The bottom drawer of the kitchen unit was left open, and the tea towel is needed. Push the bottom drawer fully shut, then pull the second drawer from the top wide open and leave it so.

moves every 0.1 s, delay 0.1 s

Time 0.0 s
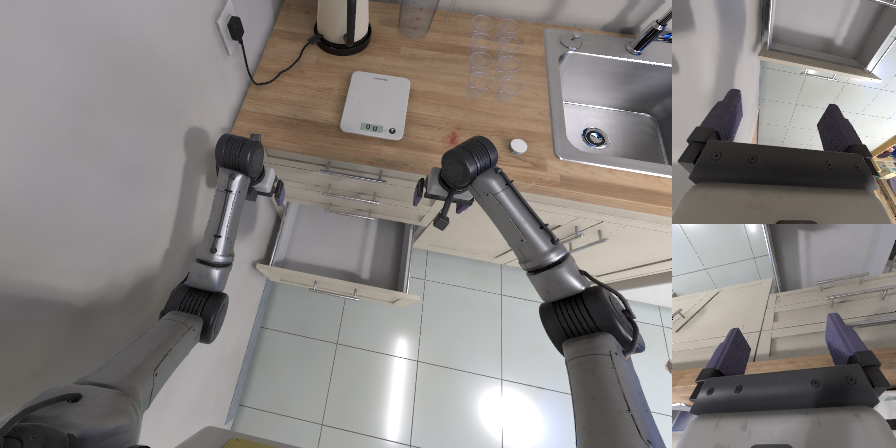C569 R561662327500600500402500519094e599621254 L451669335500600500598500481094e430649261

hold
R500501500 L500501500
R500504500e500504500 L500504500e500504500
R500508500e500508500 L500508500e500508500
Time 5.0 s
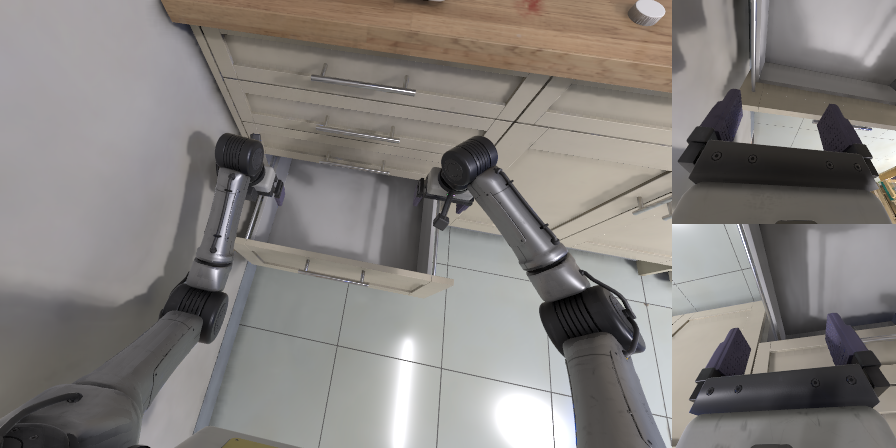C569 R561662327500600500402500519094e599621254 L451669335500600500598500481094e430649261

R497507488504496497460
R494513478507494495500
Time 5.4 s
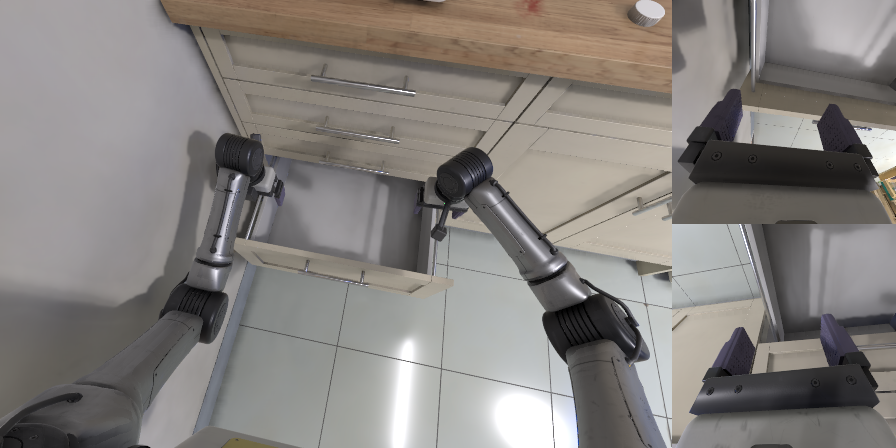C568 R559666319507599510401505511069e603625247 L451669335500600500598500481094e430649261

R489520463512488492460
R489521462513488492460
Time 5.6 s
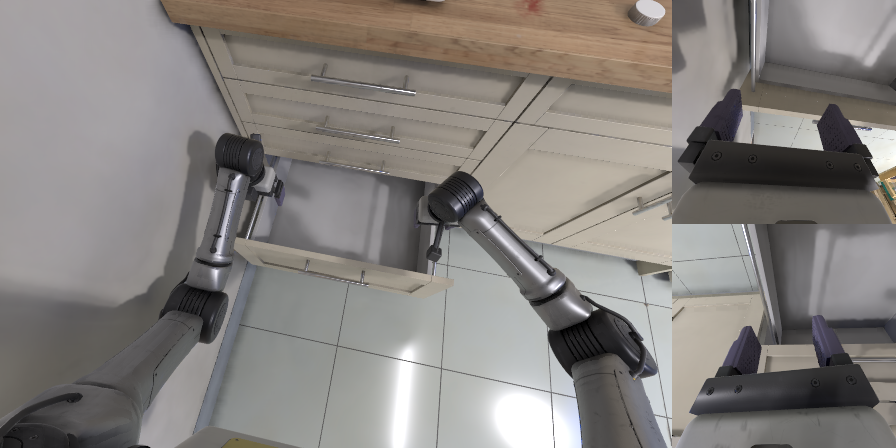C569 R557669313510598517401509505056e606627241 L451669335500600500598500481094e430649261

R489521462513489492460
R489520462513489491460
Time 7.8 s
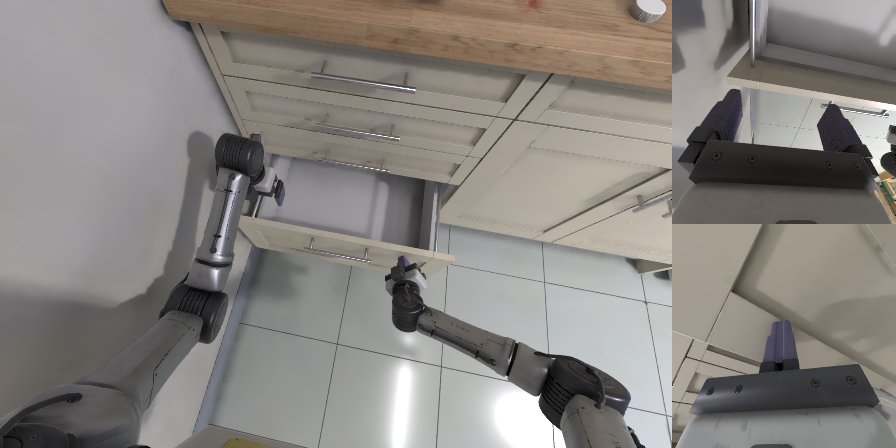C569 R550706311515557580423558474000e599638231 L451669335500600500598500481094e430649261

R512499558e484493532
R511499557e482493532
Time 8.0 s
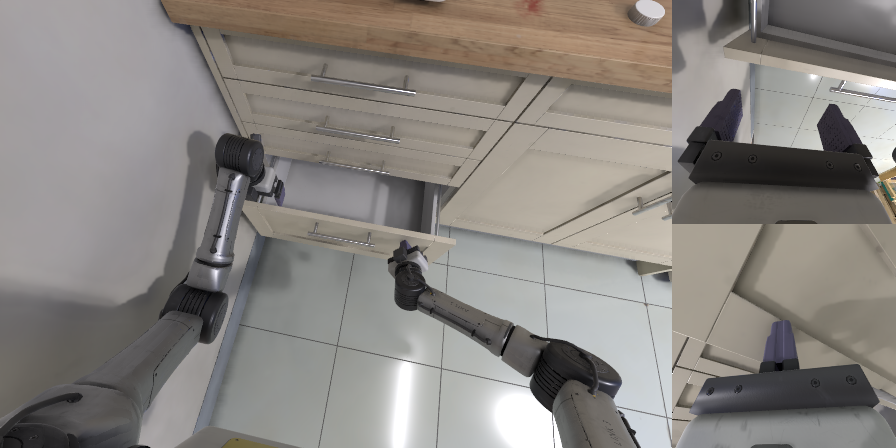C569 R552706320516558580423558473000e596637237 L451669335500600500598500481094e430649261

R511499557e478492532
R511499556e475492531
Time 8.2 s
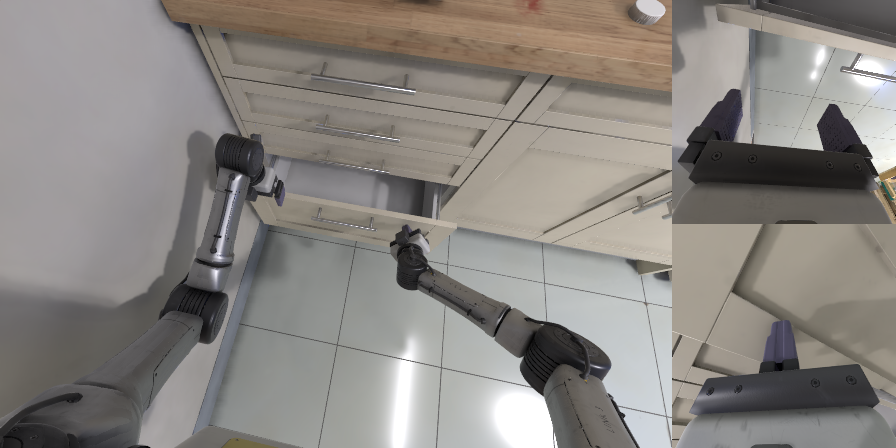C569 R555706331516558580423558473000e592635245 L451669335500600500598500481094e430649261

R510499552e473492529
R508499541e476494524
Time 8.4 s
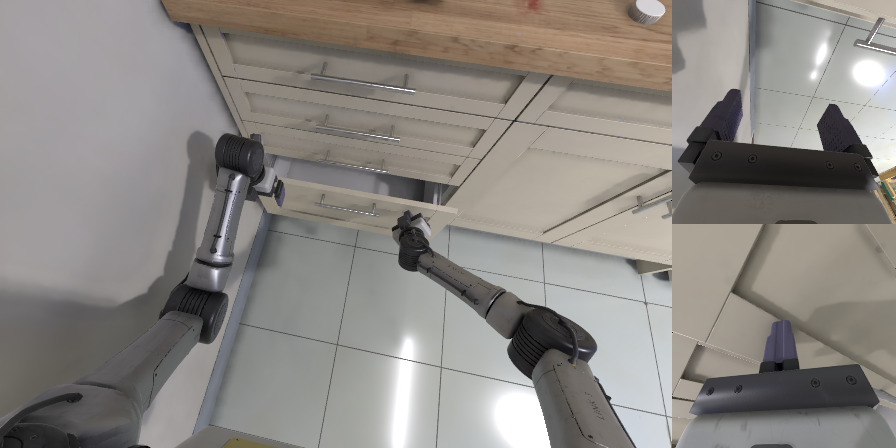C569 R557706345516558580423558474000e586633250 L451669335500600500598500481094e430649261

R505499529
R504500518
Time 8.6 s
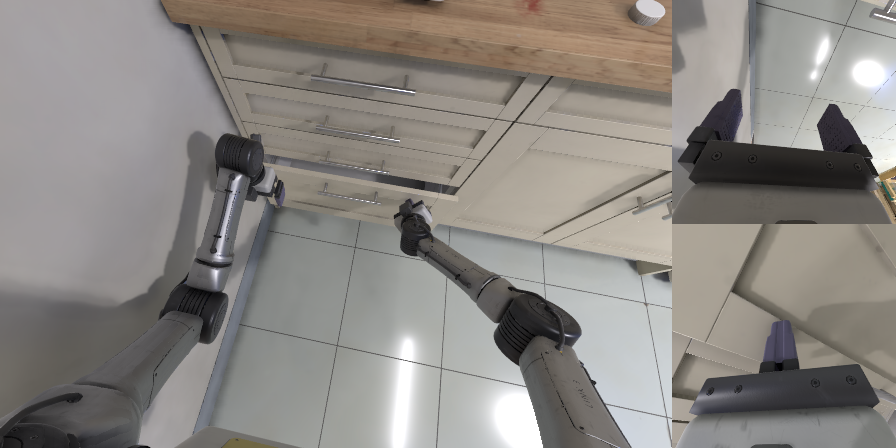C568 R559705351516557580423558474000e582632254 L451669335500600500598500481094e430649261

R503500514
R503500514
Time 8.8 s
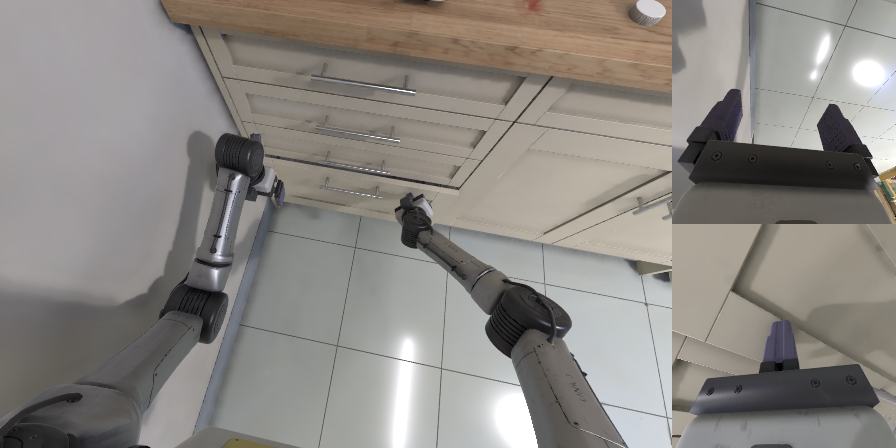C569 R559705354515557580423558474000e579632256 L451669335500600500598500481094e430649261

R503500514
R502499510
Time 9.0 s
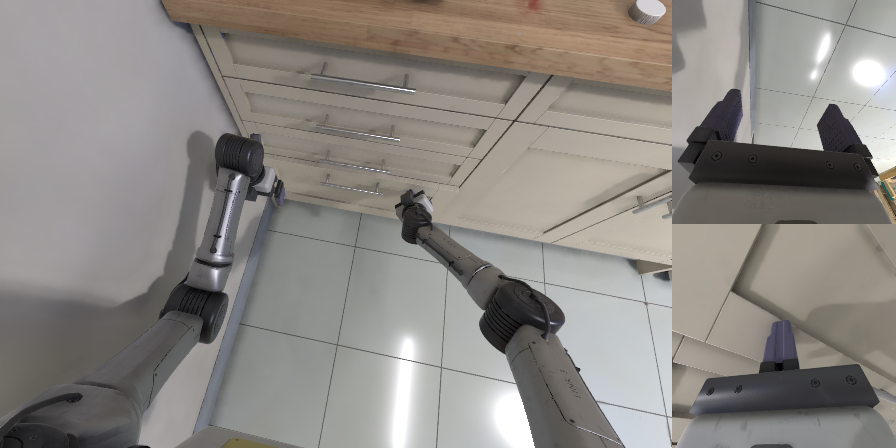C569 R560705357516557580423558474000e576631258 L451669335500600500598500481094e430649261

hold
hold
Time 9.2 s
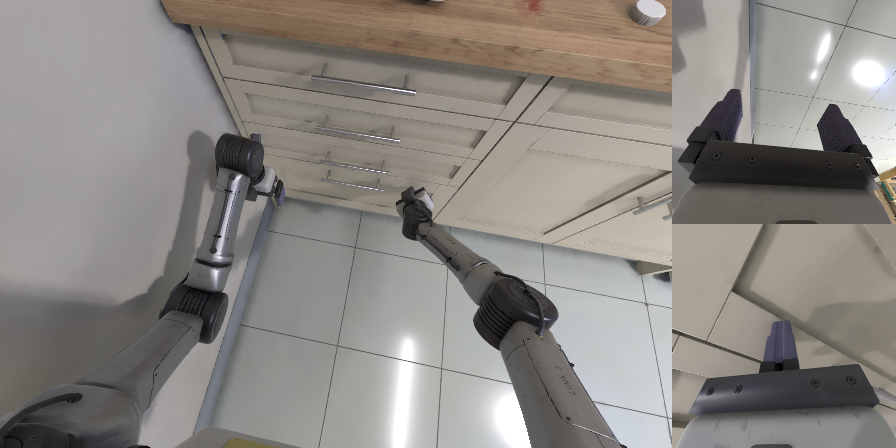C568 R560705358516557580423558474000e575631258 L451669335500600500598500481094e430649260

hold
R500501499
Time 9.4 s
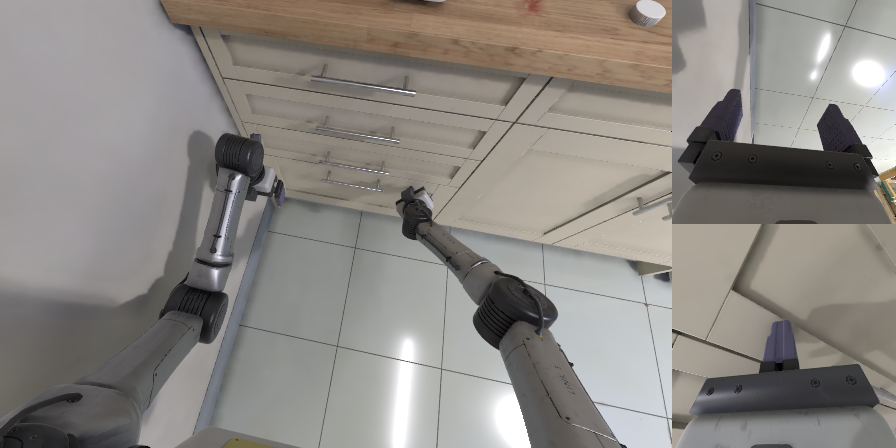C569 R560705358516557580423558474000e575631259 L451669335500600500598500481094e430649261

R499499499500500500540
R495495491501499498540
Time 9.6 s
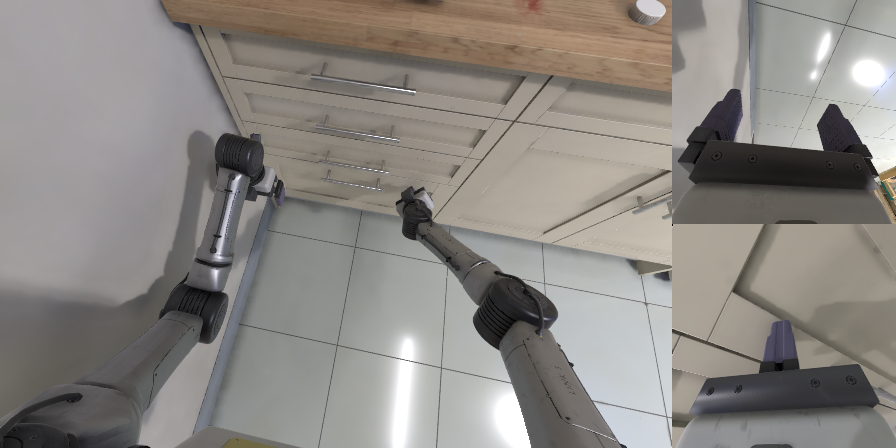C569 R560705358516557580423558474000e576631258 L451669335500600500598500481094e430649261

R491490479502498496540
R487483467502496494540e534500482
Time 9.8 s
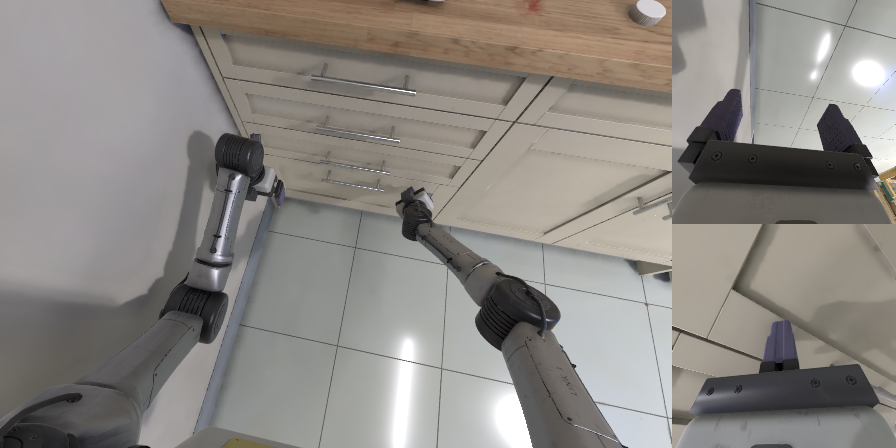C568 R558703354516556581425560474008e581632255 L451669335500600500598500481094e430649260

R483476463503495492534e534497482
R478468471505493489500e527495488
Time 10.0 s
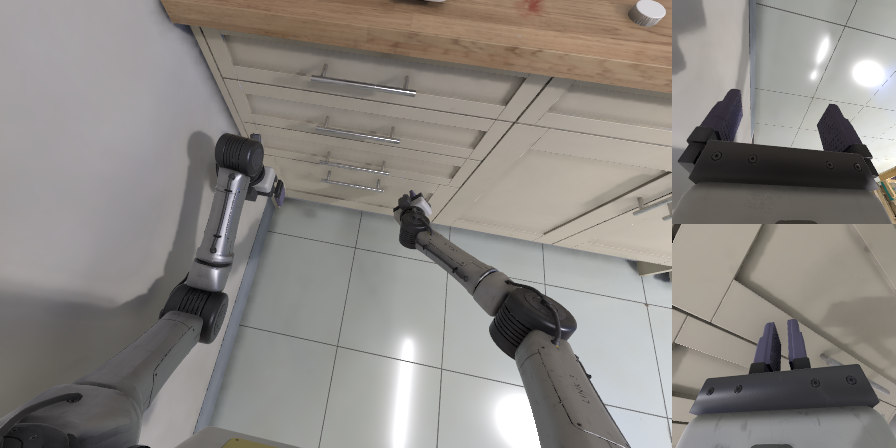C569 R556700348516554582428563472022e588631252 L451669335500600500598500481094e430649261

R473461483506492488500e518493496
R471455496506491487500e509489506
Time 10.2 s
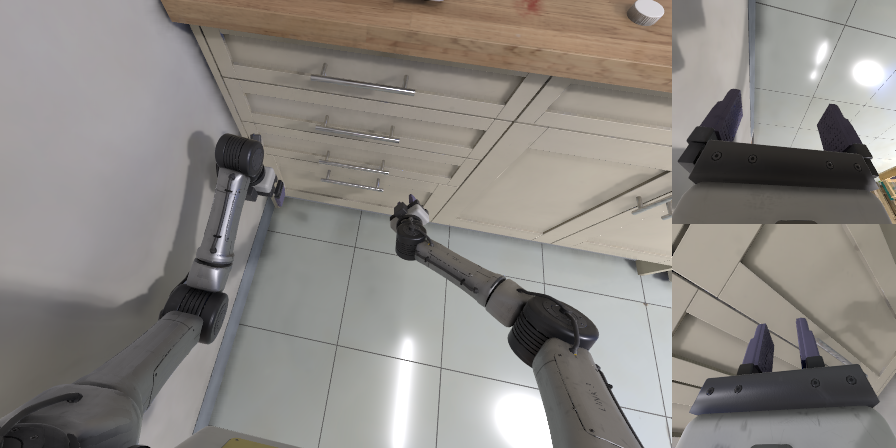C569 R551693342516550585435570471040e592630251 L451669335500600500598500481094e430649261

R470452504506491486500e503486513
R471451508506491485500e499485517
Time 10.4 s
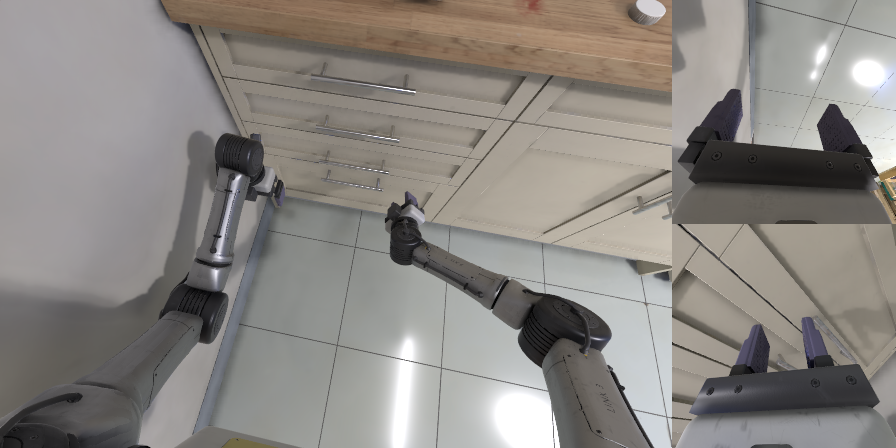C569 R543681342515544589446579470042e593627253 L451669335500600500598500481094e430649261

R472452508506491485500e498484517
R472453507507491486500e497483518
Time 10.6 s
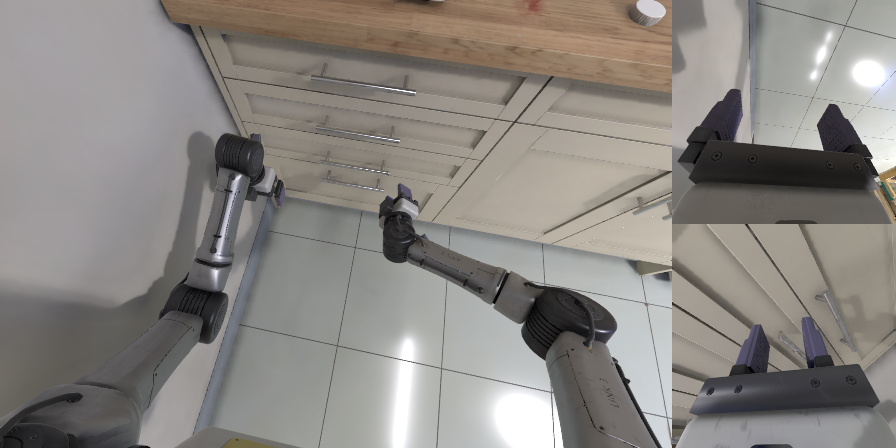C568 R539673343514540591454584470042e593624256 L451669335500600500598500481094e430649261

R471453507507491486500
R471453507506491486500
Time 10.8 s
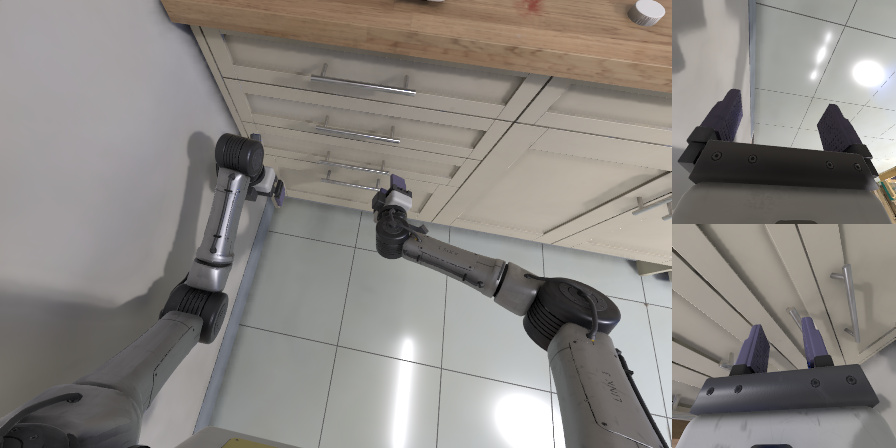C569 R533663344512534593465590472042e592620260 L451669335500600500598500481094e430649261

R472453507506491486500
R473456506506491487500e493478519
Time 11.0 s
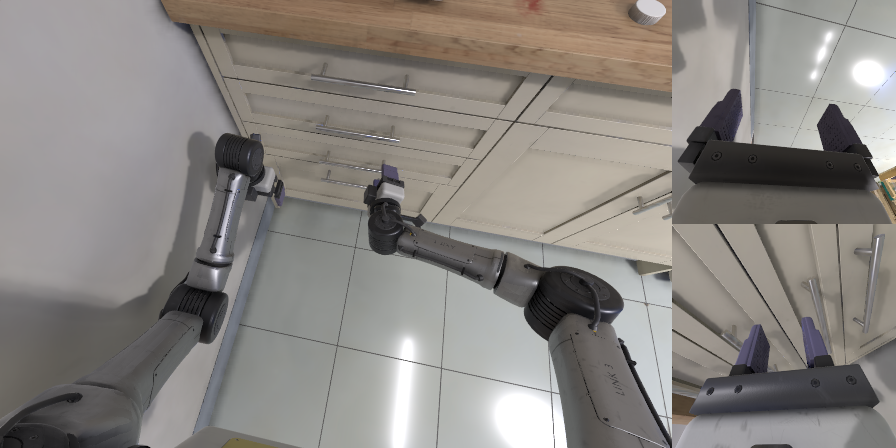C569 R527653346509529595477594474042e591616264 L451669335500600500598500481094e430649261

R476461505505492488500e493478518
R482470504504494491500e494483514
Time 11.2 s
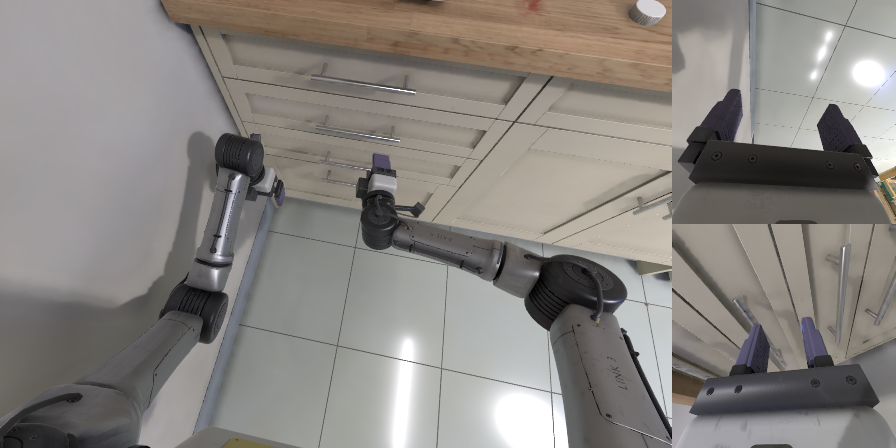C569 R521644347505524597487596477042e589611268 L451669335500600500598500481094e430649261

R488481503502496494500
R494491501501498497500
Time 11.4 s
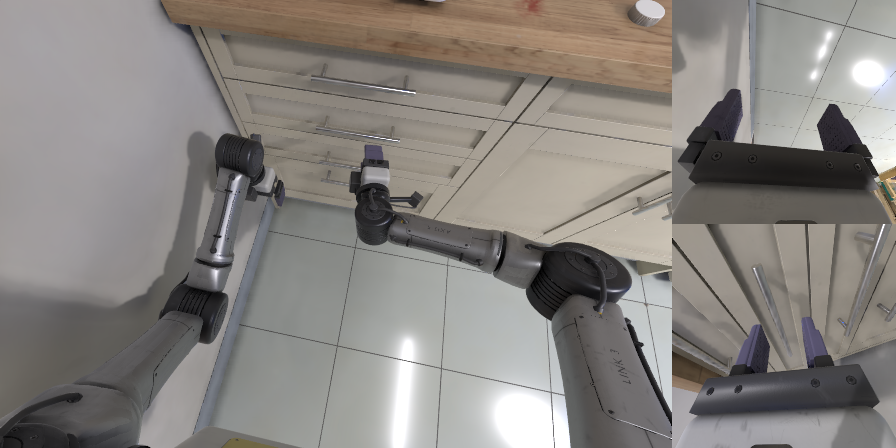C568 R517638348502521598495598479042e589609270 L451669335500600500598500481094e430649261

R498497500
R500500500
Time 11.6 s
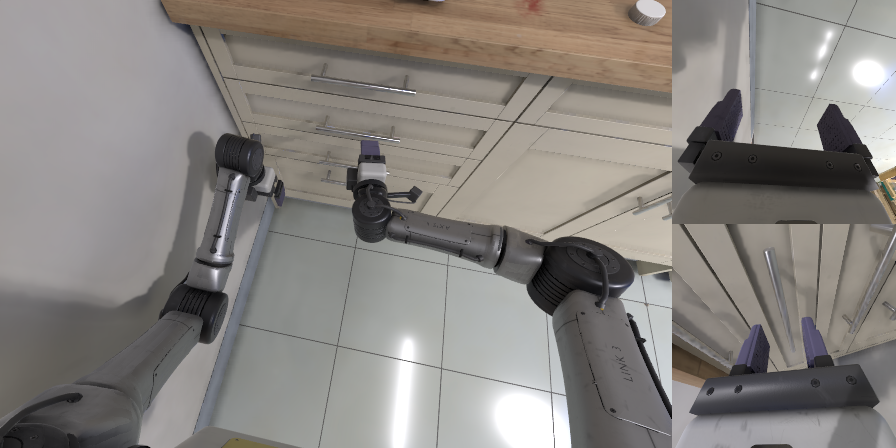C569 R517637348502521598496598479042e588608270 L451669335500600500598500481094e430649261

hold
R500501503
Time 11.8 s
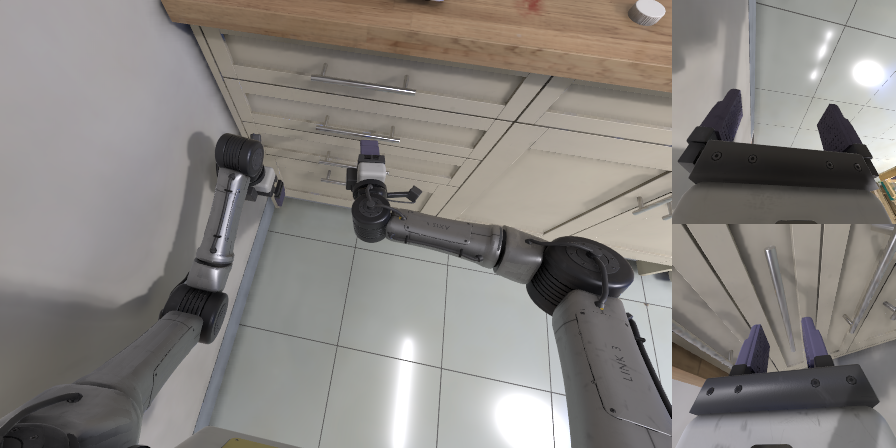C569 R517637348502521598496598479042e588608270 L451669335500600500598500481094e430649261

R500503513
R501505523
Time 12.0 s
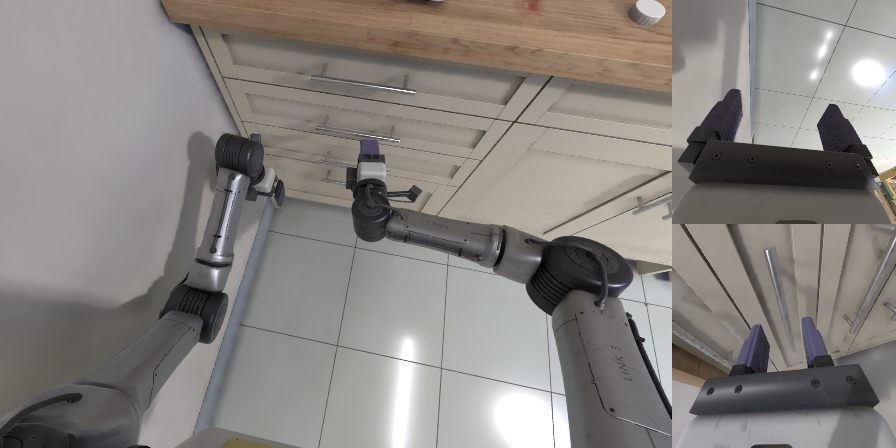C569 R517638350502521598496598479042e587608271 L451669335500600500598500481094e430649261

R501505530
R500506531500500500460
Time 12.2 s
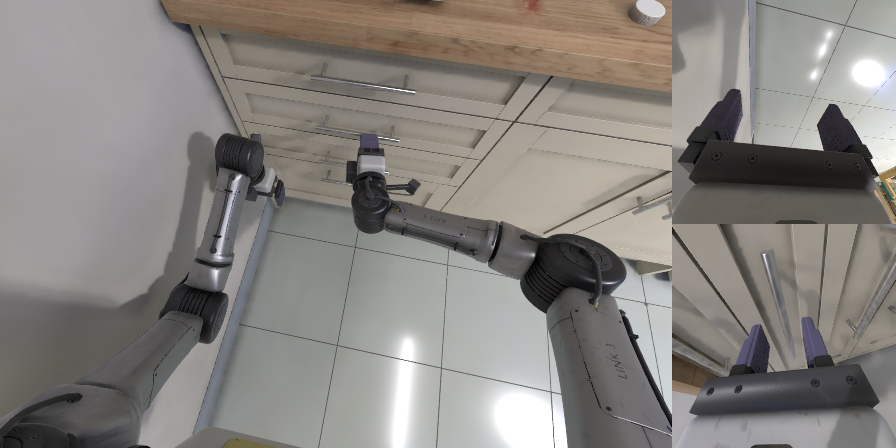C569 R517639358502521598496598479042e585608272 L451669335500600500598500481094e430649261

R500505528500500500460e485496508
R500505522500500500460e488496507
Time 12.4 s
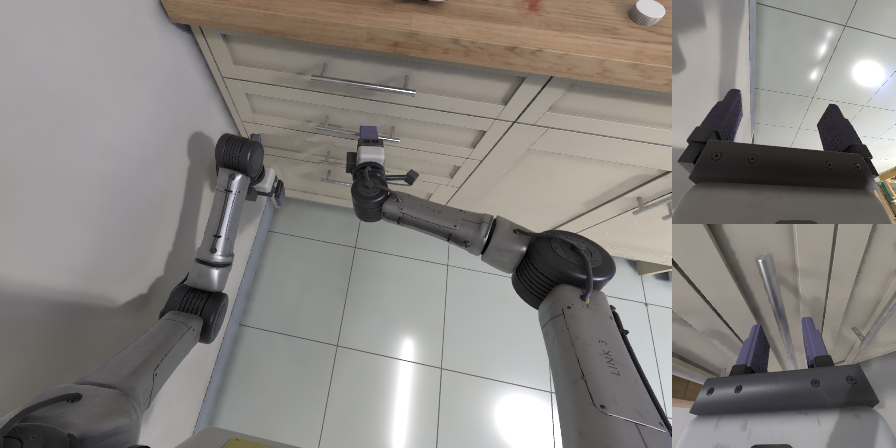C568 R517640364502521598496598479042e581608273 L451669335500600500598500481094e430649261

R500503512
hold
